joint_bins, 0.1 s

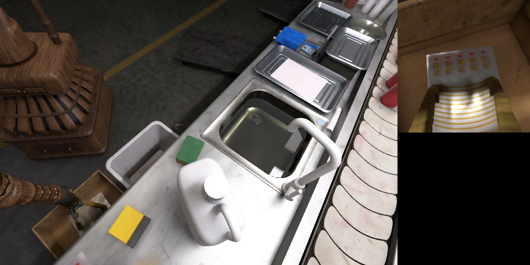R joints -14 91 102 -13 -29 -9, 704 211 29, 23 17 -96, 58 -81 0, 140. Camera 939 731 1409, -50 14 -86, 13 99 8

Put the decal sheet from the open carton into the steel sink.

128 129 127 130 129 125 237
